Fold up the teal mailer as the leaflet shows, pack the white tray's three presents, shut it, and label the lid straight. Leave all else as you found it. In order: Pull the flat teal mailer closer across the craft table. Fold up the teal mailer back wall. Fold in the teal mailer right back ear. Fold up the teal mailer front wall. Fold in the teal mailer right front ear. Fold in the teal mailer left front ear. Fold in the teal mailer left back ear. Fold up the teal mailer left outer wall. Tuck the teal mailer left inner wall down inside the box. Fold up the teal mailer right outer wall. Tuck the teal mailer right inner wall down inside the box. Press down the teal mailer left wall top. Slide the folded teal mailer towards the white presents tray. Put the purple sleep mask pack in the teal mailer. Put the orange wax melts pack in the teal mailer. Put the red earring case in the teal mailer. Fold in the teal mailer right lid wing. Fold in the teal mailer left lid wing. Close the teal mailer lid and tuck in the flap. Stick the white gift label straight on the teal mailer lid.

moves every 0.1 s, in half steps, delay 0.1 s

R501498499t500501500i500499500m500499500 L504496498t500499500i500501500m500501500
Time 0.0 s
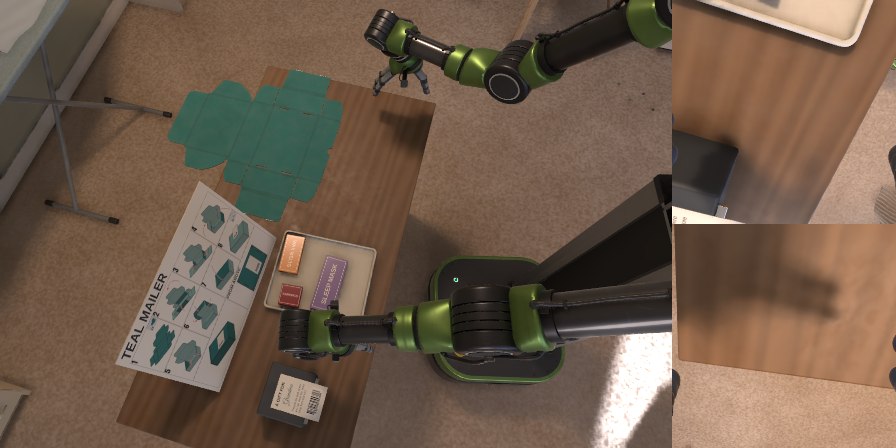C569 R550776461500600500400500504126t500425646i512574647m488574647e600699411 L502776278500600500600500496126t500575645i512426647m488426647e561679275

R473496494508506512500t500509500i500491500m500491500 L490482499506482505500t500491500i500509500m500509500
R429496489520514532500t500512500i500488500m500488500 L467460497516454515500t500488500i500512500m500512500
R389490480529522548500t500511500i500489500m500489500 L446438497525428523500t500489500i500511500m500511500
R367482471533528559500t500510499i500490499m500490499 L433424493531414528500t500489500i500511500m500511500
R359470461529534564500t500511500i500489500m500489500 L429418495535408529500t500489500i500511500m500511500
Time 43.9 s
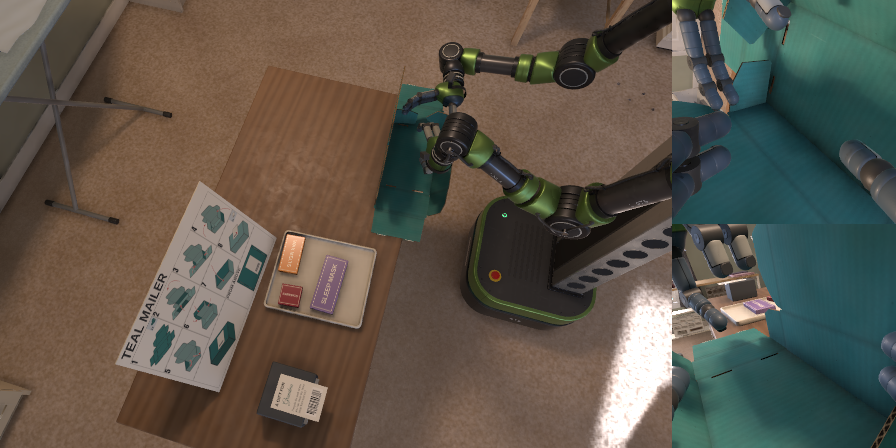C569 R566779436434504425425504566118t500432646i512567646m488567647e666750459 L565768410484568571504572431066t500543645i512460647m488459647e646754349

L602506495523472499500
L599516495524472500500
L589532494524472500500
L576546494523472499500
L559556491520474499500
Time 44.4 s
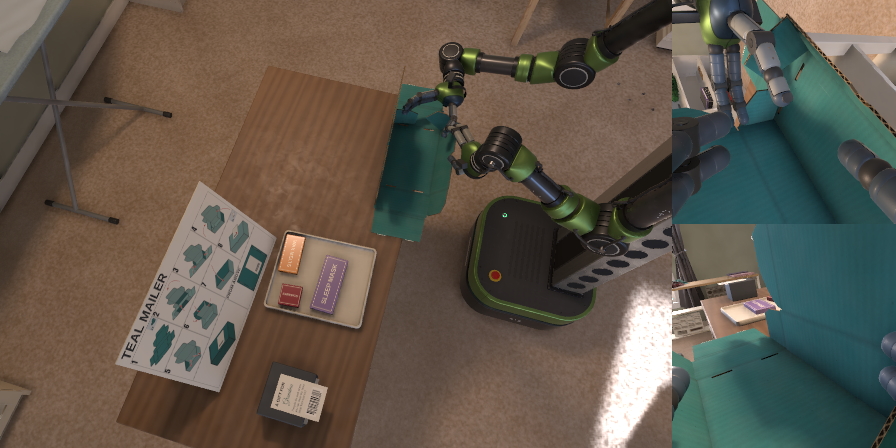C569 R566779436434504425425504566118t500432646i512567646m488567647e665750459 L583770409470557576516582445066t500542645i512460647m488459647e670757338

L542558495517478499500
L512558514513486501500
L485552532
L467532543
Rm500504498 L464510543
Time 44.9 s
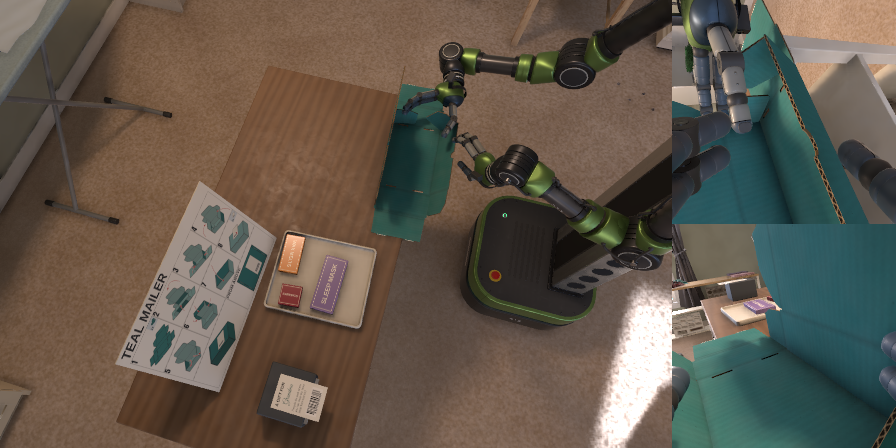C569 R567779436434504425425504566119t500432646i512567646m488568647e665750459 L587781411461550577522587455066t500542645i512460647m488459647e677756334

L465488533
L464476522
L460472515
L455474511
L464482507
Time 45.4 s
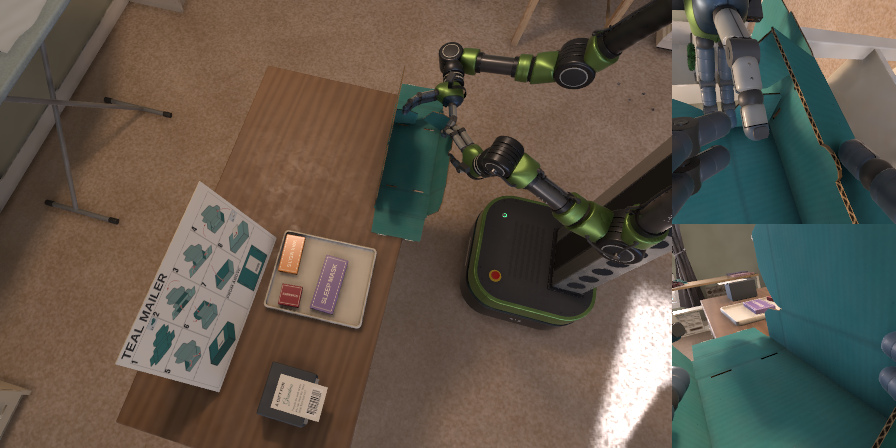C569 R566779436434504425425504566118t500432646i512567646m488568646e665750459 L580778417461550577522587455067t500543645i512460647m488459647e669757339

R500508500497500497500m500504499 L476490505t500498500
R499508501500498500500 L489494503
R497510503503498503500
R494510503506496505500m500502500 L496498502t500497500
R493510505508496510500
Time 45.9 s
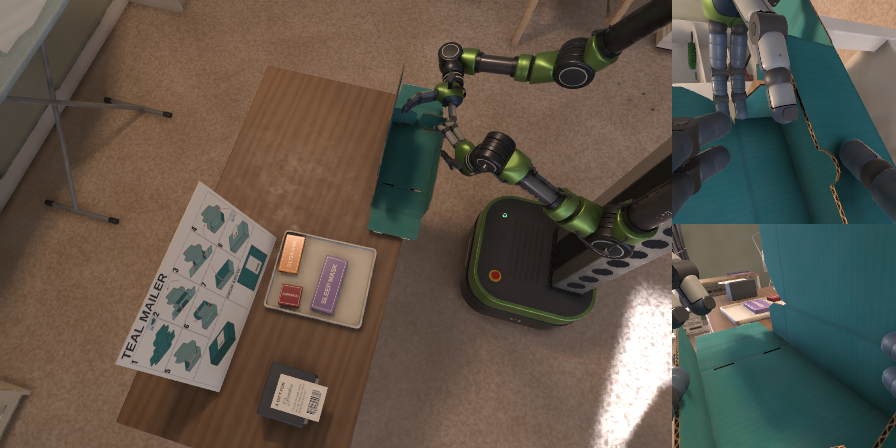C569 R566780437435503424424501565119t500432646i512567646m488569646e664749460 L576777417461550577522587455067t500543645i512460647m488459647e666757341

R492510506508494510500
R493508505508496510500m500501500 L500500494500502500500
R497506503506496505500 L497500459500512500500
R499506501m500499500 L491502421500524500500
L483504390500532500500
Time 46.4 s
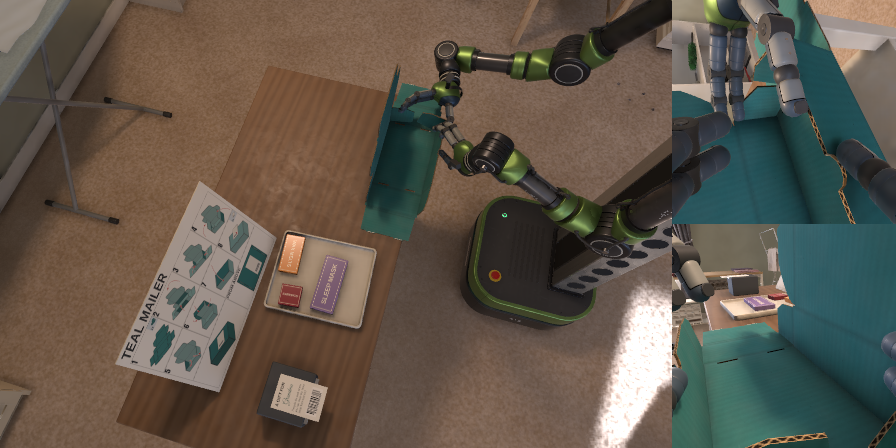C569 R565781437437503423423494563121t500430645i512567646m488570646e662748461 L575777415463550578521587455065t500541645i512460647m488459647e666757340

Rm500498500 L480506376500538500500t500501500
Rt500503501m500498500 L480506374500540500500
R500506503503500503500 L481506372500540500500
Rt500504501m500498500 L482506371499540499500
L479506378499538499500
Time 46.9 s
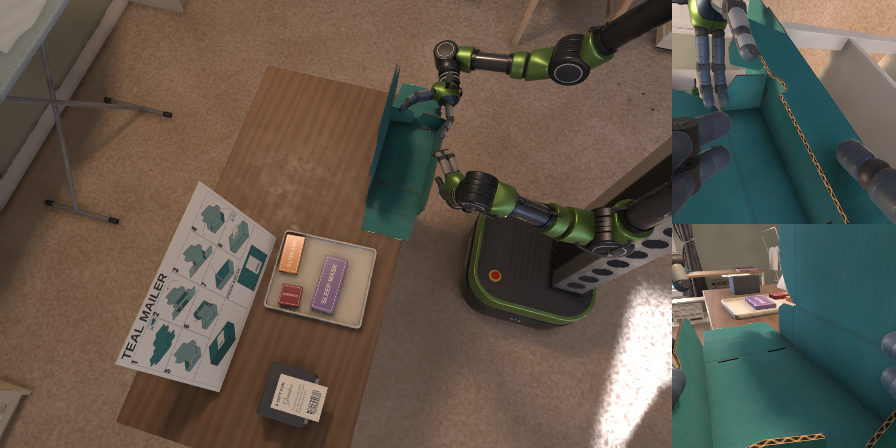C569 R565781437437503422422494563121t500429645i512567646m488568646e661748461 L572778392484550585509587451065t500542645i512460647m488459647e661757340

Rt500504501m500499501 L462508414499528499500
Rt500504501m500499501 L443512459
Rt500504501 L432516503
L432518530
Rt500504501 L442518550
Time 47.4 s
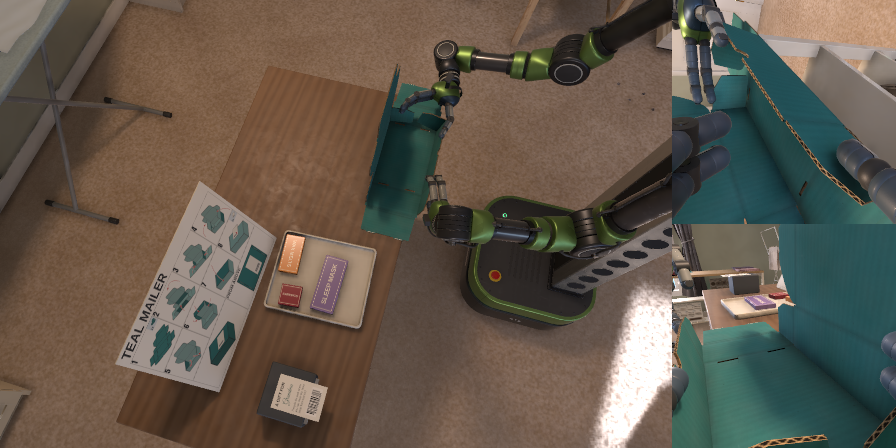C569 R565781437437503423423494563119t500431645i512567646m488568647e661748461 L563780380497550587502587450065t500542645i512460647m488459647e647755340

L453518563499500501500
Rt500502501 L472514572
L487508577
L506502576
Rt500499500m500498501 L520500573
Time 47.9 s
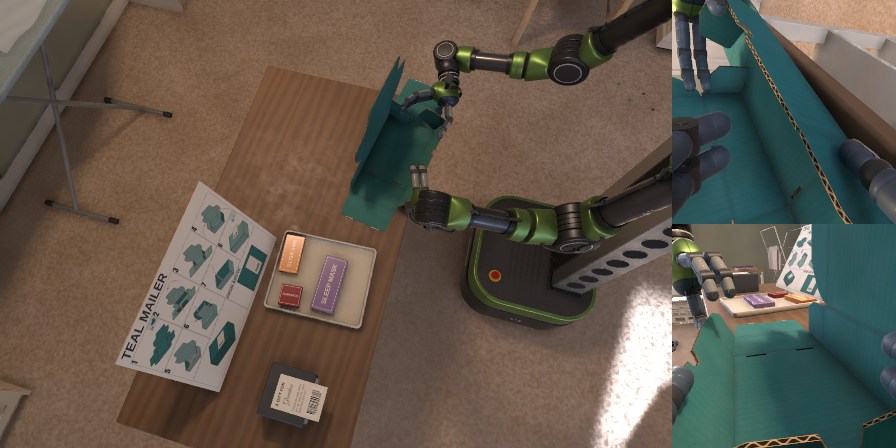C569 R564781438437504423423493563116t500434646i512567646m488568647e662748461 L555783392498550586502586450066t500543645i512460647m488459647e641753343

L536500565
Rt500498499 L547500556
Rt500498499m500499500 L550498543
L551500530
L543500518
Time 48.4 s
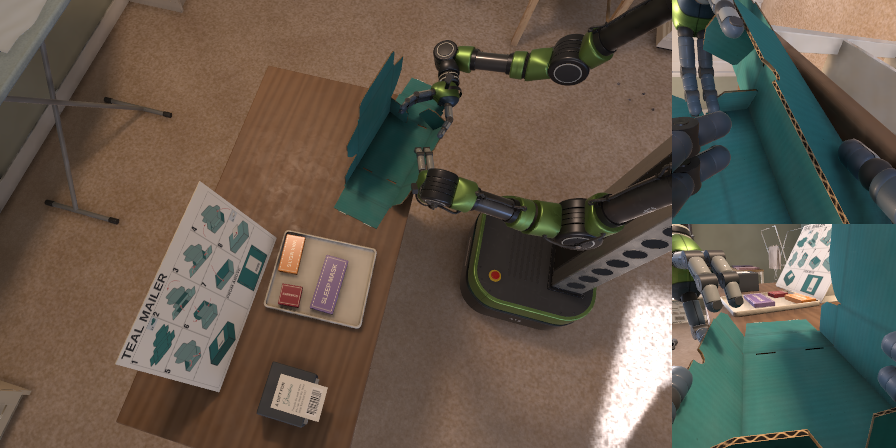C569 R565781438437504423423492563117t500432646i512567646m488566647e661748461 L562783404497550586502586450066t500542645i512460647m488459647e648755345

L530500508
Rm500501500 L494500495
L458498478
L437498453
L436498434
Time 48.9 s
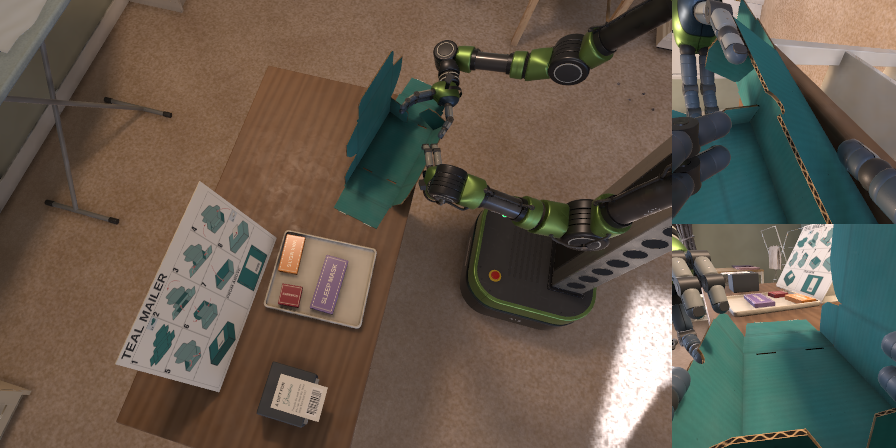C569 R565781438437504423423492563118t500432645i512567646m488567647e661748461 L563783404497550586502586450066t500542645i512460647m488459647e646754345

Rm500500499 L454498417
L473496414
Rm500501499 L490496434
L498496460
hold
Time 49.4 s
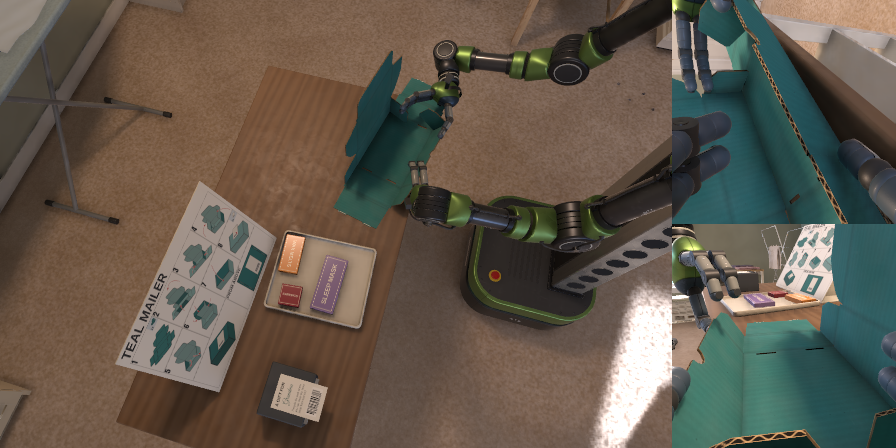C569 R565781438437504423423492563118t500432645i512567646m488567646e662748461 L555783390497550587502587450066t500542645i512460647m488459647e642753342

Rm500501500
hold
hold
R501478499t500509500i500491500m500490500 L513498477
R501456499t500512500i500488500m500487500 L529500456500502500500
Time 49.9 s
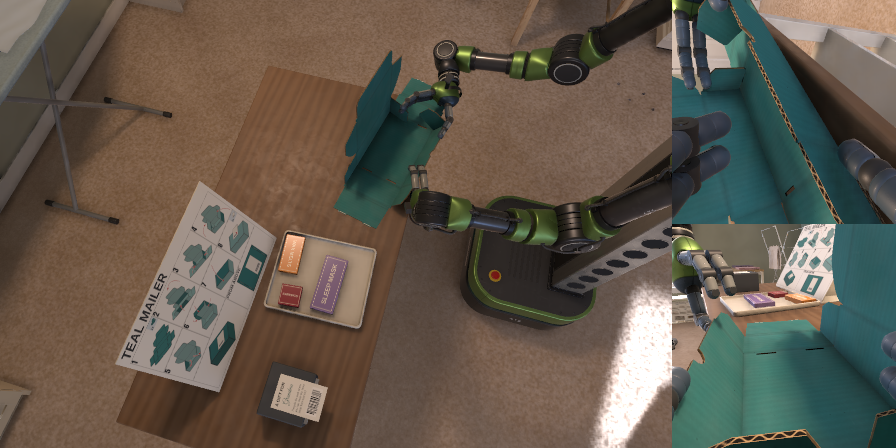C569 R565781438437504423423492563118t500432645i512567647m488567646e662748461 L555783389497550586502586450066t500542645i512460647m488459647e642753342

R503436500t500512500i500488500m500487500 L547500443
R503428494504498504500t500511500i500488500m500487500 L563502446500504500500
R496426475532492518500t500512500i500488500m500487500 L575502462
R485428454564484537500t500512500i500488500m500488500 L581504479500504500500
R451424450590480549500t500504500i500497500m500496500 L585504493500504500500
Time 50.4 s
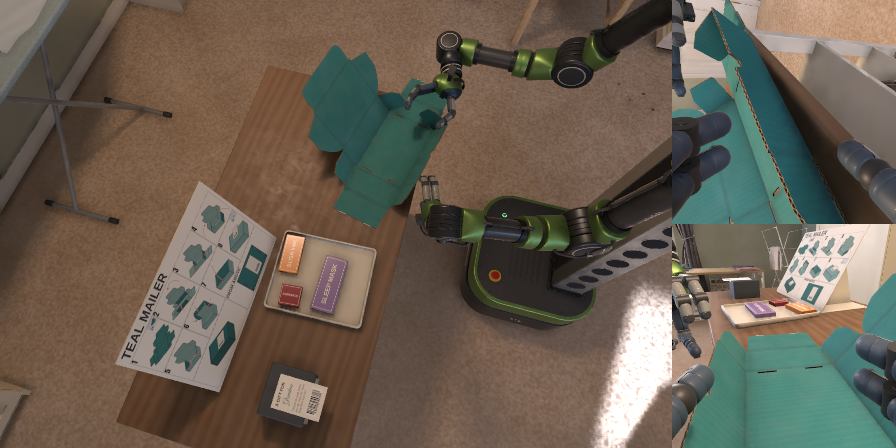C569 R564770436438507422422484560078t500451646i512547647m488546646e665750458 L565783380499550586501586450066t500542645i512460647m488459647e652756340

R416422459603480553500t500515499i500488500m500488500 L581506500
R387414479603484550500t500503500i500497500m500497500 L561504501
R378414492597488545500t500514498i500489499m500489499 L536502503
R399442486588490534500t500496500i500502500m500503500
R435486473580490524500
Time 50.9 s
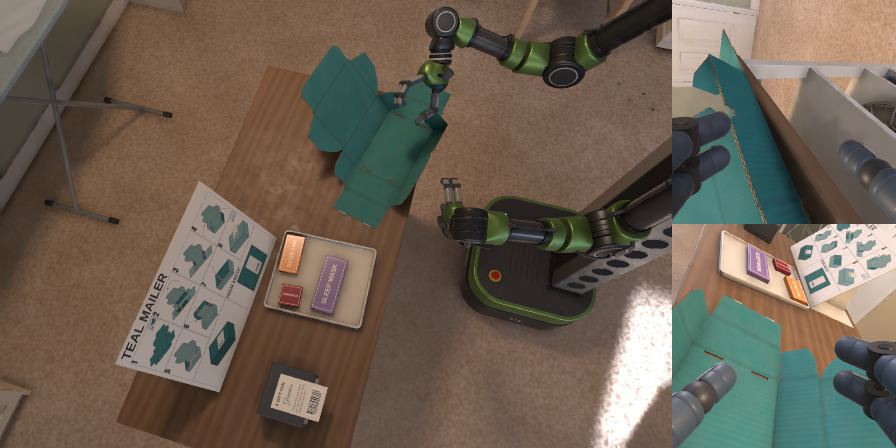C569 R547756430440538429430432522054t500465645i512537646m488535646e648742455 L577784379500550586500586450066t500542645i512460647m488459647e662757340

R485542454577488513500
R527586443578484506500
R558616439584480500500
R571626443591476498500
R576630452600472497500
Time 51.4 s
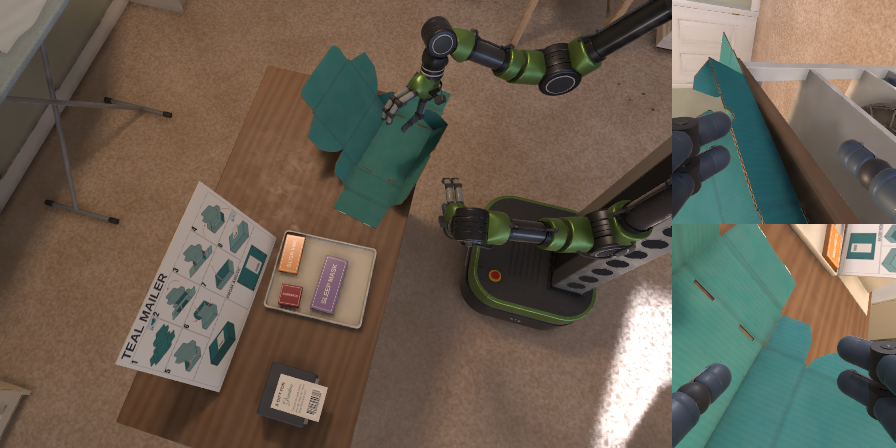C569 R546768421443566451436427475065t500458645i512541647m488540646e650744444 L577784379500550586500586450066t500542645i512460647m488459647e663757340

R572624468609468493500
R558608496616466489500
R541588521613470486500
R522554526584478487500
hold
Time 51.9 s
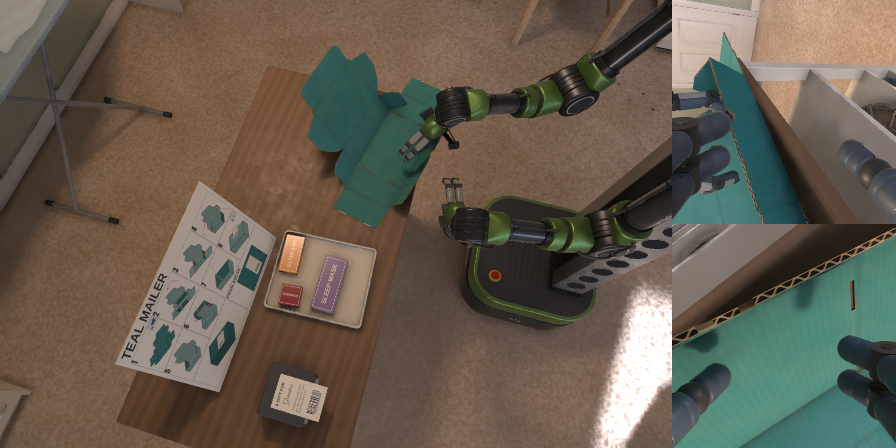C569 R558790419455589498444469423065t500458645i512541647m488541646e655745432 L577784379500550586500586450066t500542645i512460647m488459647e662757340

R505508510
hold
hold
hold
hold
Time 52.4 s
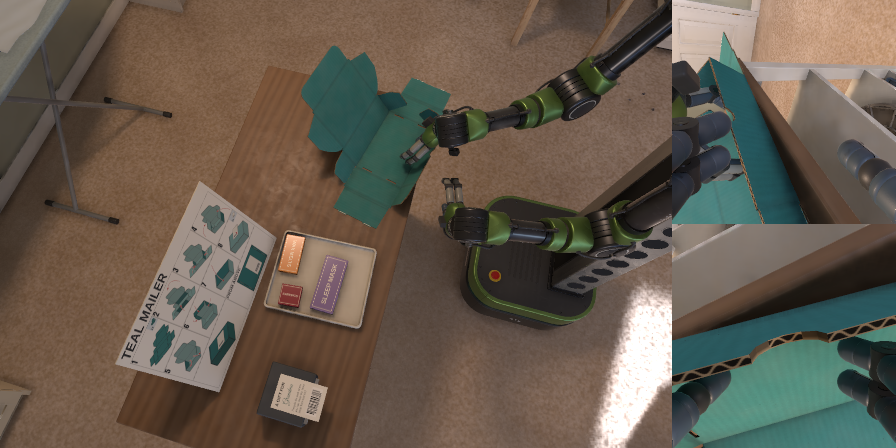C569 R558793421457590509446483418065t500458645i512541647m488541646e654744430 L577784379500550586500586450066t500542645i512460647m488459647e662757340

hold
R503500503
L503498503
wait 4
R513498495
R522498488
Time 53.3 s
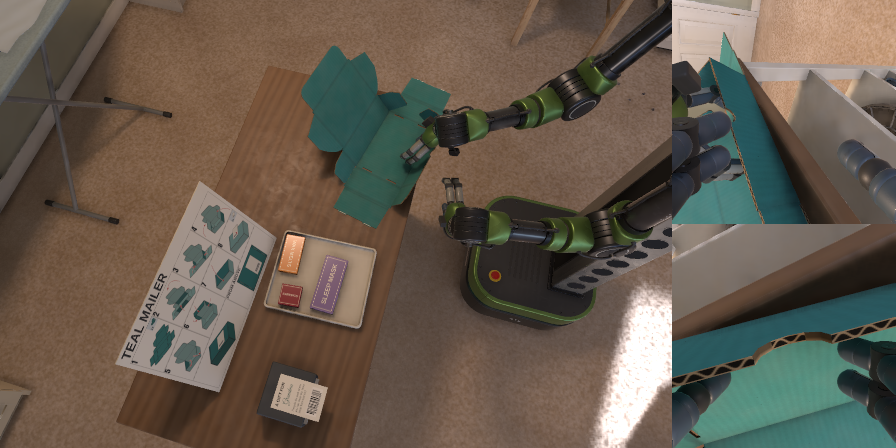C569 R558793421457590509446482418065t500458645i512541647m488541646e655745430 L577784379500550586500586450066t500542645i512460647m488459647e662757340

R533498481
R536500478501498501500
R535498486501494501500
R532498491500490500500
R530498497500488500500 L501500501
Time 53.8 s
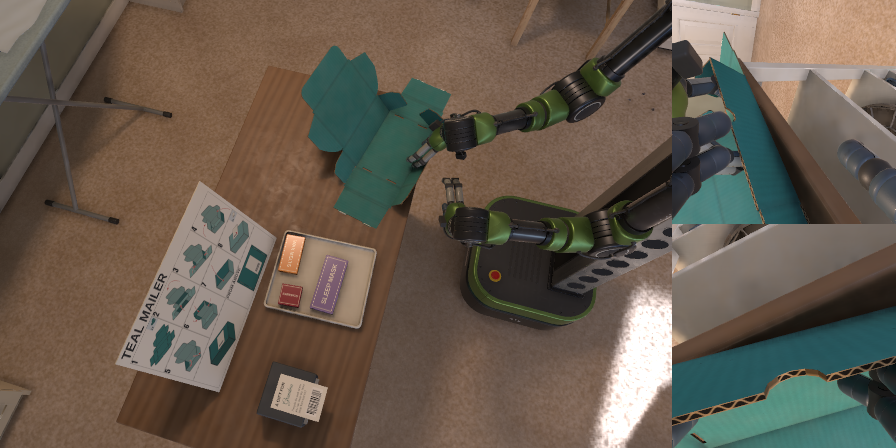C569 R564793418456590509447483417065t500458645i512541647m488541646e660747430 L577784379500550586500586450066t500542645i512460647m488459647e662757340

R530498500500486500500
R535500500500480500500
R543498501500476500500
R544500499500476500500
R541498499500478500500
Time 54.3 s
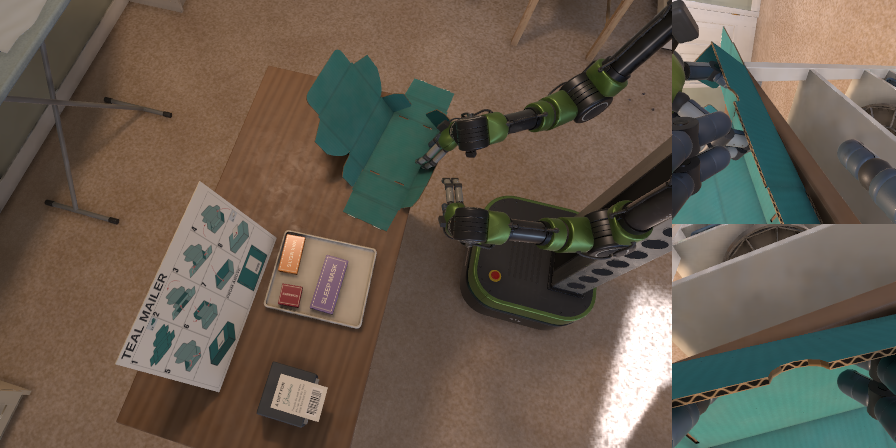C569 R570793417456590504458483411065t500458645i512541647m488541646e668751433 L577784379500550586500586450066t500542645i512460647m488459647e662757340

R533498500500482500500
R527500500500486500500
hold
hold
hold
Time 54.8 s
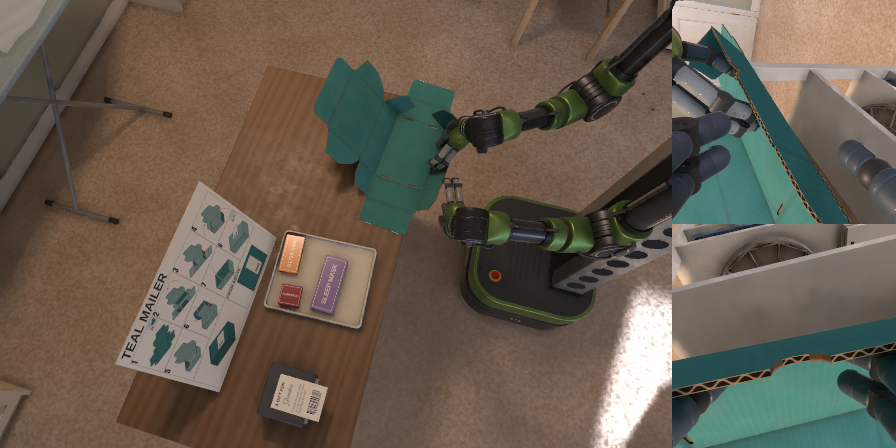C569 R575793417456590499467483407065t500458645i512541647m488541646e673753435 L577784379500550586500586450066t500542645i512460647m488459647e662757340

hold
R510498498t500504500i500496500m500496500
R514498496t500505500i500495500m500495500
R514498496t500505500i500495500m500495500
R507498498500498500500t500505500i500495500m500495500
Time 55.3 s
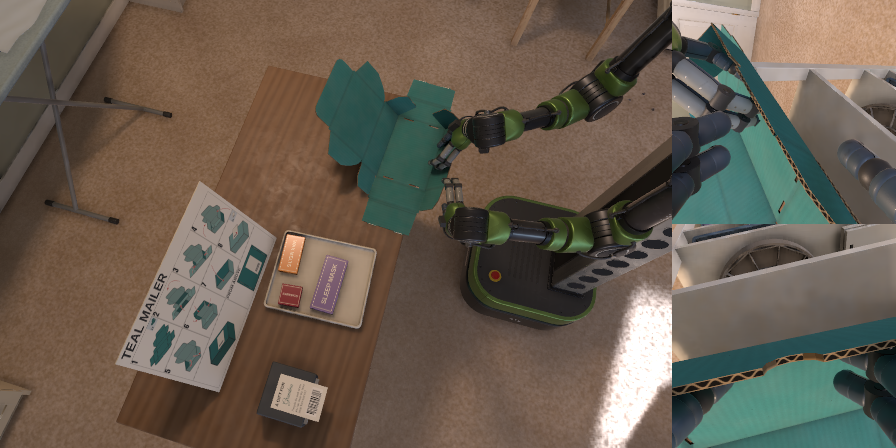C569 R577793416456590499467483407057t500462645i512537647m488537646e674753435 L577784379500550586500586450066t500542645i512460647m488459647e662757340

R483486504494498497500t500505500i500495500m500495500
R458474505488496495500t500505500i500495500m500495500
R439462499484496494500t500505500i500495500m500495500
R430456488483494492500t500505500i500495500m500495500
R429452476483494492500t500505500i500495500m500495500
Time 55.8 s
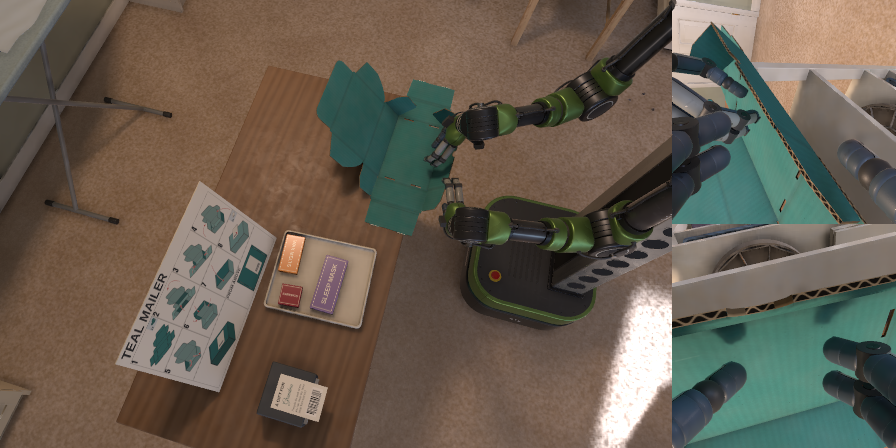C569 R569788416459591492469477408044t500469645i512531647m488530646e667750434 L577784380500550586500586450066t500542645i512460647m488459647e662757340

R431452472483494492500t500505500i500495500m500495500
R431452469483494492500t500505500i500495500m500495500
R432454471483494492500t500505500i500495500m500495500
R436460485483494492500t500505500i500495500m500495500
R446472503483494492500t500505500i500495500m500495500
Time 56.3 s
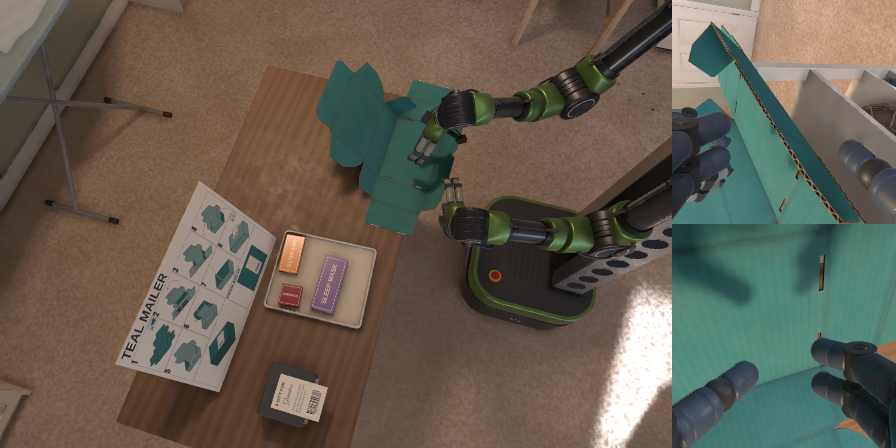C569 R556780410464591480471469410029t500477645i512524647m488523646e651743431 L577784379500550586500586450066t500542645i512460647m488459647e662757340

R473494530481496494500t500505500i500495500m500495500
R500516551480496492500t500505500i500495500m500495500
R522530566480496492500t500505500i500495500m500495500
R532538572483494492500t500505500i500495500m500495500
R533542573483494492500t500505500i500495500m500495500
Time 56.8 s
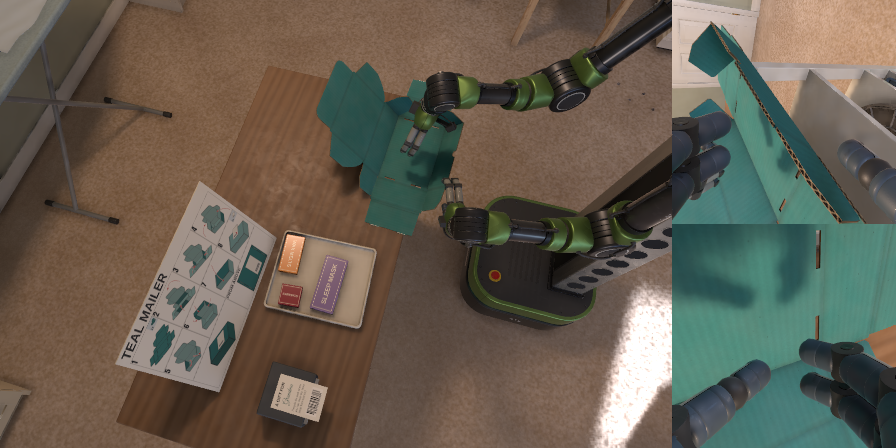C569 R554782419470590467472459413014t500484645i512516647m488515647e650743437 L577784379500550586500586450066t500542645i512460647m488459647e663757340

R535544572483494492500t500505500i500495500m500495500
R531550564483494492500i500495500m500495500
R525552553484496494500t500503499i500497499m500498499
R517548535488496495500t500508496i500493497m500494497
R509540519t500502499i500498499m500499499
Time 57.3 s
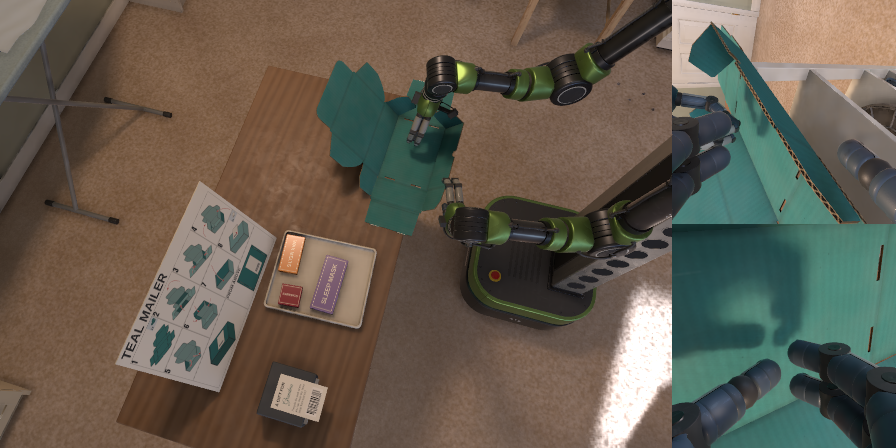C569 R560792430476587457473451417001t500491644i512510646m488509645e654746444 L577784380500550586500586450066t500542645i512460647m488459647e662757340

R505534507t500504498i500496499m500496499
R504530501t500506498i500495499m500495499
R503522500t500507497i500494498m500494498
Rm500496499
Rt500492504i500504502m500504502
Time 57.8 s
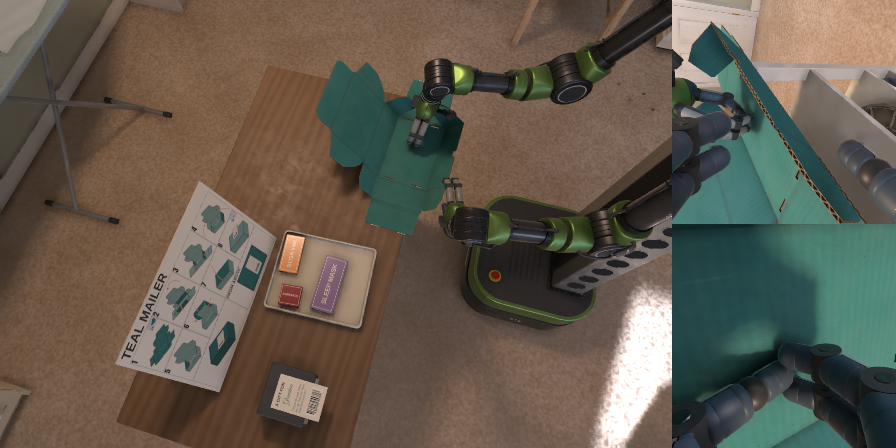C569 R560797431476586455473450418000t500497642i512505645m488505644e655746444 L577784380500550586500586450066t500542645i512460647m488459647e662757340

Rt500490505
Rt500489505
Rt500488505
Rt500487505 L500498500500502500500
R503508503500498500500t500485506 L494496500500504500500
R503512503500494500500t500484506 L487496496500508500500
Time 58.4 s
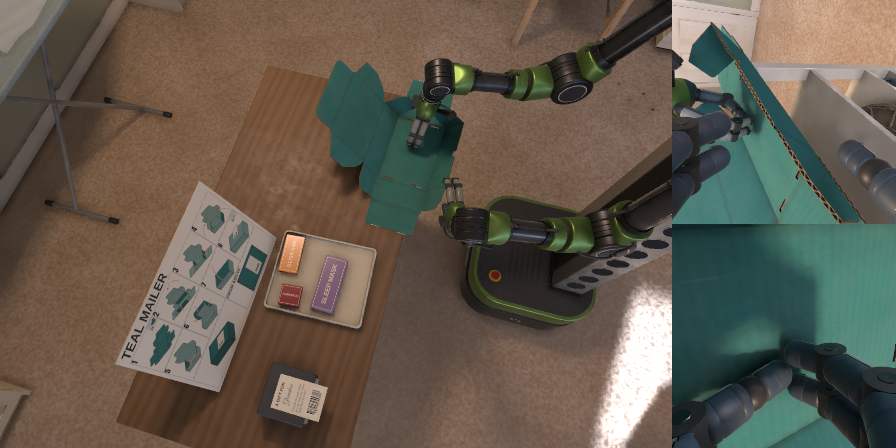C569 R560797430476586455473450418000t500496643i512509647m488509646e655746444 L577784379500550586500586450066t500542645i512460647m488459647e662757340

Rt500483506 L480494495500510500500
R504514504501496499500t500482506 L474494496500510500500
Rt500481506 L462484503500508500500
Rt500479507 L447474514
Rt500478507 L441468530
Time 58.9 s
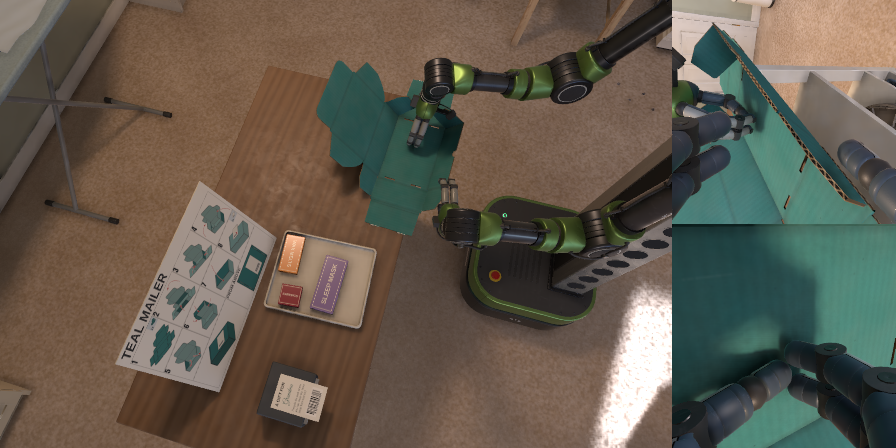C569 R560797430477586454475450417000t500496643i512509647m488509646e655746444 L573783379505550586497587450066t500542645i512460647m488459647e654756340

Rt500476507 L441468544
Rt500475508 L452472556
Rt500474508 L462476568
R504514504t500473508 L480482576
Rt500472508 L497486581
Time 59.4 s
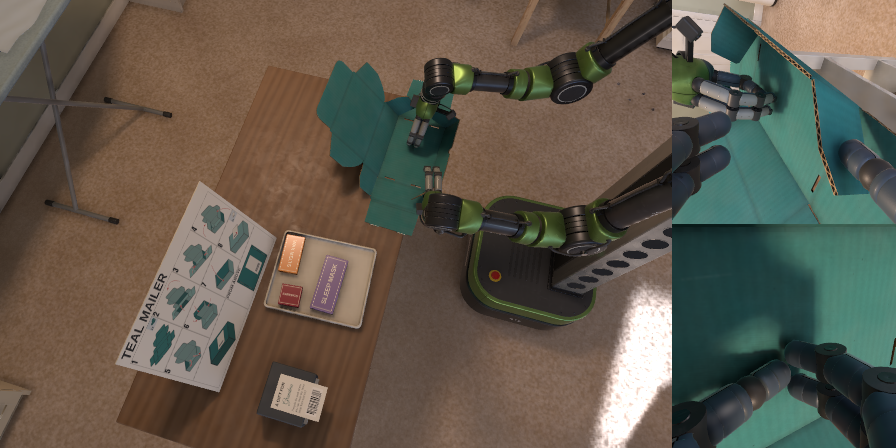C569 R560796430477586454476450417000t500495643i512509647m488509646e655746444 L563777388506550586497586450066t500543645i512460647m488459647e643754342

Rt500471508 L515494579
Rt500470508 L528502574
Rt500469507 L539512565
Rt500468507 L544520556t500498501
Rt500467507 L545524543
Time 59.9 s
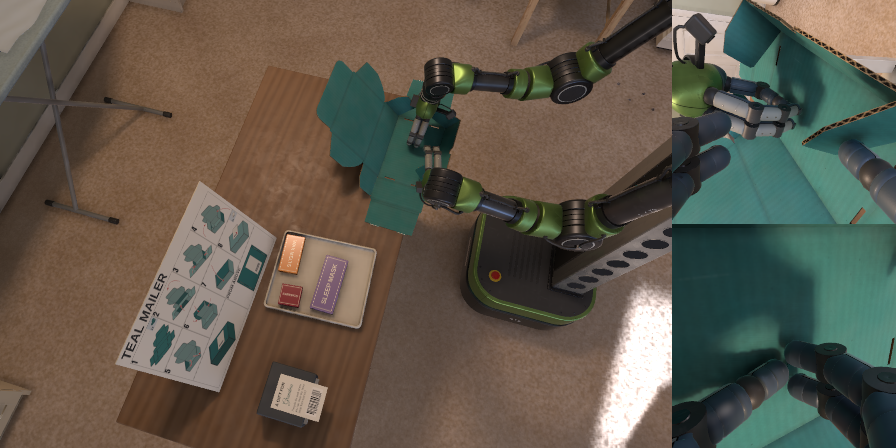C569 R560796430477586454476449417000t500494644i512509647m488509646e654746444 L566777402506550586497586450066t500543645i512460647m488459647e646754345

Rt500467507 L543526531
Rt500466507 L536524519
R505518507t500465507 L526518510
L497496497t500501500
Rt500464507 L467474483t500501499
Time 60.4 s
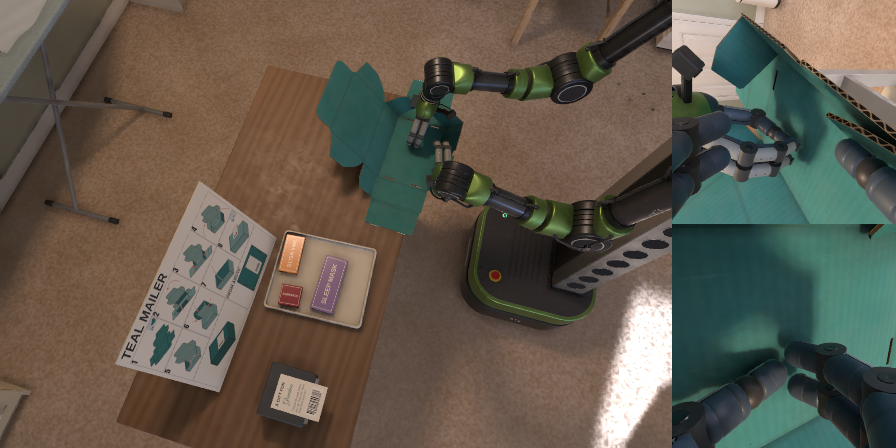C569 R560796430477586454476449417000t500493644i512509647m488509646e654746444 L573782406506550586497587450064t500541646i512460647m488459647e652755344

L444464460
L439466439t500501499
L451478423
L466492418t500501500
L483498439
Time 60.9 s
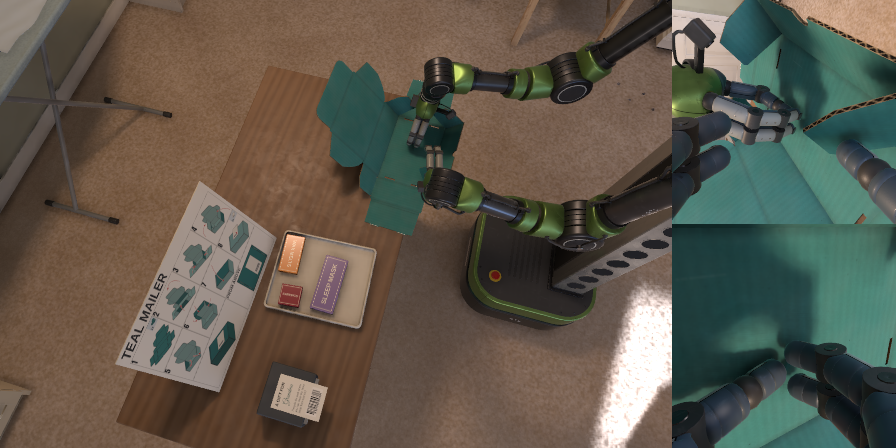C569 R560796430477586454476449417000t500493644i512509647m488509646e654746444 L564776397506550587497587450065t500542645i512460647m488459647e644754343

hold
L498500487
hold
hold
hold
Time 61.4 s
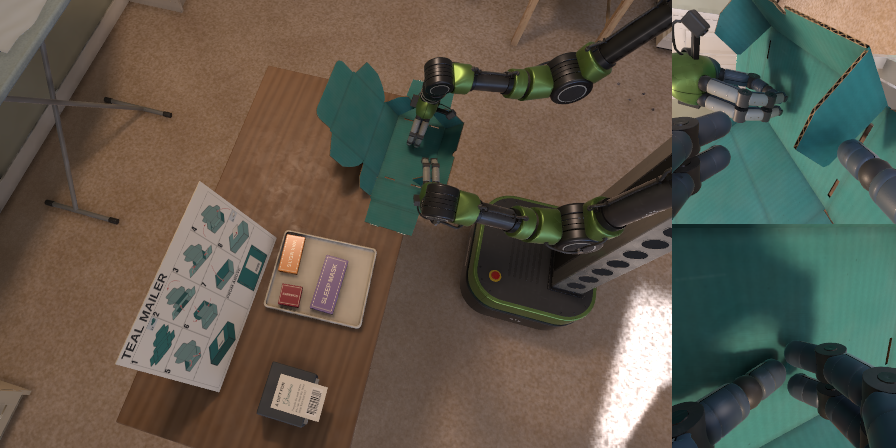C569 R560796430477586454476449417000t500492645i512509647m488509646e654746444 L563776390506550586497587450066t500542645i512460647m488459647e643754342

hold
hold
hold
L499500504
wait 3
L461488475504500517500
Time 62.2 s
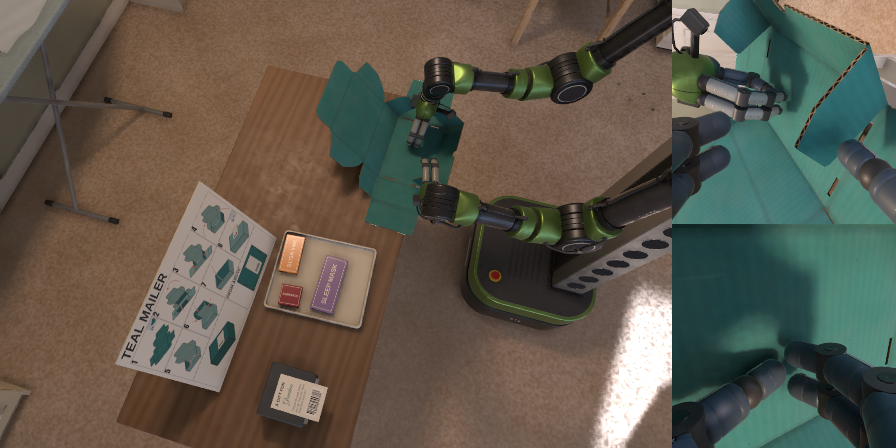C569 R560796430477586454476449417000t500492645i512509647m488509646e654746444 L562777390506550586497587450066t500542645i512460647m488459647e643753342

L418478453507500531500
L376486447509506541500
L351504459508512539500
L340528477504520534500
L340544492501524531500
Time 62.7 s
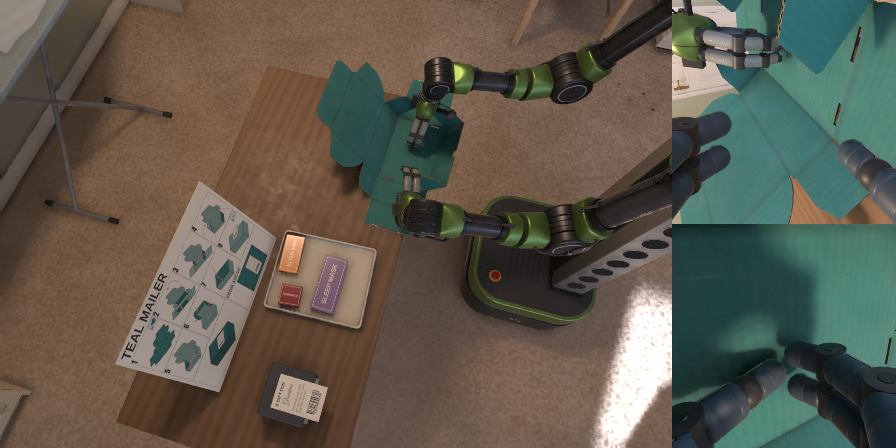C569 R560796430477586454476449417000t500492645i512509647m488509646e654746444 L541776383501546589476586456066t500542645i512460647m488459647e629749340

L357558521500530527500
L385564547498534523500
L435546563497528516500
L482522567496516510500
L514502562
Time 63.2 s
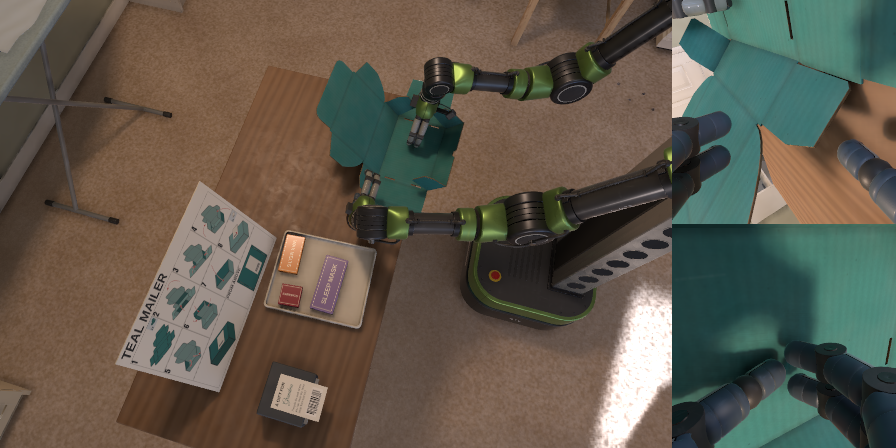C569 R560796430478586454476449417000t500492645i512509647m488509646e654746444 L521785389512546588456582463066t500542645i512460647m488459647e608735343

L528490550
L540480528499500499500
L551472509497500494500
L562466503497500492500
L568464505497500489500
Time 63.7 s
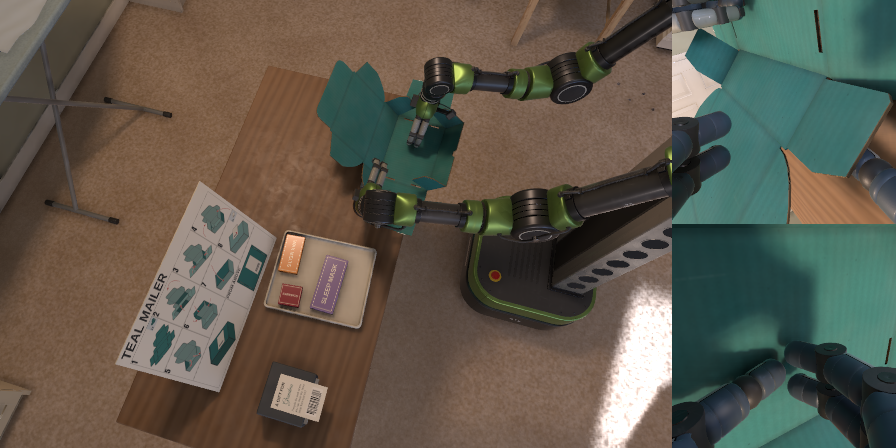C569 R560796430477586454476449417000t500492645i512509647m488509646e654746444 L528782394512547587457582462066t500543645i512460647m488459647e615741345

L570468521496500486500t500499500
L567474534496502486500
L558480550497502489500
L548486563497502492500
L535496572t500498501
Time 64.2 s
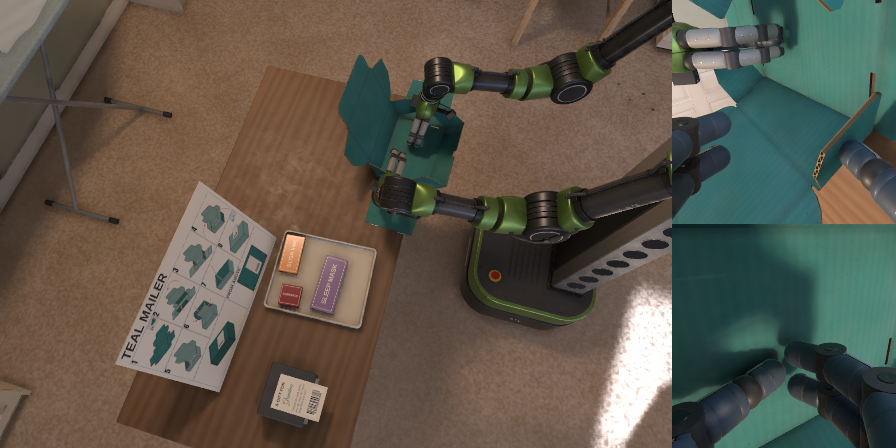C569 R560796430477586454476449417000t500492645i512509647m488509646e654746444 L540777400516549586463584460067t500543645i512460647m488459647e623745347

L523504575
L509512576
L498520571501500499500t500498500
L490526561
L484528550
